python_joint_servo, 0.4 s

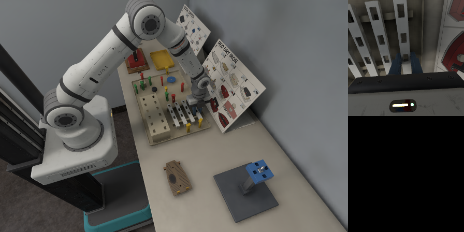R joints -7 50 102 0 29 -84, 593 61 36, -1 0 -100, 100 1 -1, 20. Torso joints 569. Base. Camera 305 -519 811, 16 60 -78, 95 -31 -4
arm.servo_j([-0.115, 0.874, 1.775, -0.003, 0.505, -1.464])
arm.gripper.move(0.020)
torso.move(0.569)
base.move(0.000, 0.000, 0.000)

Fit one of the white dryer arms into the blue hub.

arm.servo_j([-0.115, 0.832, 1.788, -0.003, 0.533, -1.464])
arm.gripper.move(0.000)
